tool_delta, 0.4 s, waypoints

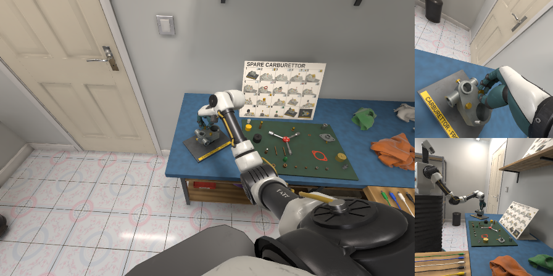R -8 588 571, -4 100 3, -85 -5 53, 5, tips 15 36 124, 24 57 125, 6 56 124, -10 40 60, -21 40 55. Base. Head -26 49. Camera 694, 0 76 65, 100 0 0

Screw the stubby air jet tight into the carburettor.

R501501500500495594495t502512496i499494498m500495498r500501497l500501498 B500500500 E501500
